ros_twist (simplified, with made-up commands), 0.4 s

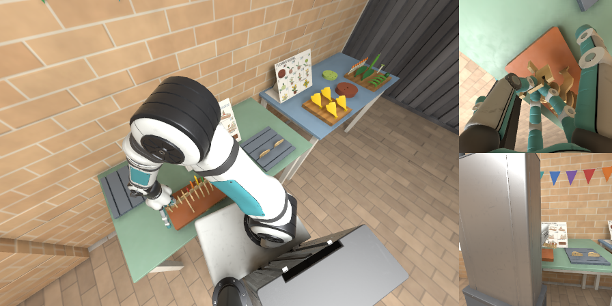R 337 321 151, 1 -2 -100, 16 -99 2, 3, tips 0 -9 146, 89 -29 145, 6 8 147, -6 8 147, -94 -30 143. Base. Camera 6 159 913, 51 -23 -83, -41 -91 0

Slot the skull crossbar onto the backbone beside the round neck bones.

twist: {linear: {x: -0.001, y: 0.001, z: -0.026}, angular: {x: 0.00, y: 0.00, z: 0.00}}
gripper: {position: 0.000}
thumb: {thumb_x: 0.000, thumb_y: 0.000, thumb_z: 0.000}
index: {index_x: 0.000, index_y: 0.000, index_z: 0.000}
middle: {middle_x: 0.000, middle_y: 0.000, middle_z: 0.000}
ring: {ring_x: 0.000, ring_y: 0.000, ring_z: 0.000}
little: {little_x: 0.000, little_y: 0.000, little_z: 0.000}
cmd_vel: {linear: {x: 0.000, y: 0.000}, angular: {z: 0.000}}
